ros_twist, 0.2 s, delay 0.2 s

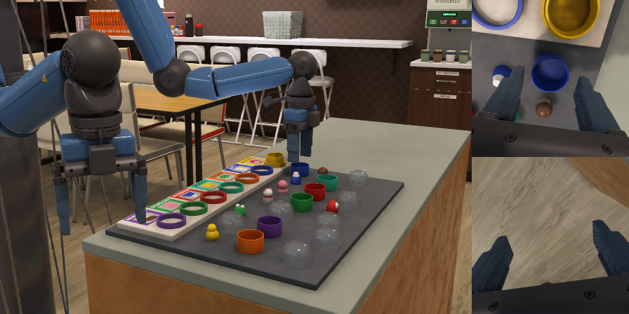R 514 -251 941, 0 0 -100, 56 83 0, 94. L 469 445 867, 0 0 -100, -1 100 0, 59. Base. Camera 1063 -728 1226, -54 80 -27, 83 56 -1

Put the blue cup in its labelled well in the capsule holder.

right_twist: {linear: {x: 0.000, y: 0.000, z: 0.000}, angular: {x: 0.00, y: 0.00, z: 0.00}}
right_gripper: {position: 0.094}
left_twist: {linear: {x: 0.002, y: 0.000, z: -0.002}, angular: {x: 0.00, y: 0.00, z: 0.00}}
left_gripper: {position: 0.059}
cmd_vel: {linear: {x: 0.000, y: 0.000}, angular: {z: 0.00}}
